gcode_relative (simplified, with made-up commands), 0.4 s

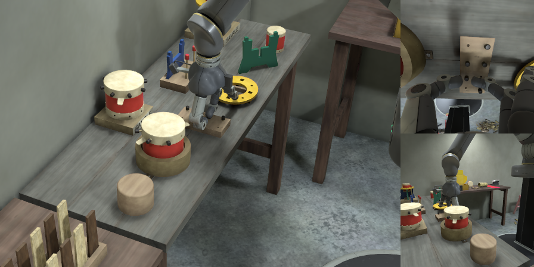R 619 -115 32, -1 -2 -100, -10 -100 2, 16, tips 0 -21 158, 30 123 159, 0 18 160, -30 123 158. Camera 208 1260 1021, 24 -78 -58, -95 -32 3

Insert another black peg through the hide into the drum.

G91 G1 X0.1 Y-0.3 Z-9.3 A0.0 B0.0 C0.0 S5.2
M100 (thumb) 0.0 4.2 0.9
M100 (middle) 0.0 -6.3 -0.2
M100 (ring) 0.0 -1.1 0.1
